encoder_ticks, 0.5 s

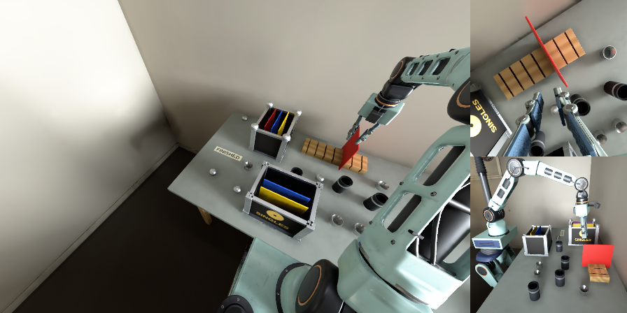R joints 12 38 12 75 -11 61 17, 644 -57 224, 12 -4 -99, -27 -96 0, 24. Torso joints 389. Base. Head 28 52. Camera -14 170 698, 54 29 -79, 47 -88 0
2187,2483,2186,2905,1927,2737,2245,24,389,0,0,2048,2367,2640

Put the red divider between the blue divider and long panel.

2213,2668,2221,2589,1909,2874,2011,25,389,0,0,2048,2366,2640
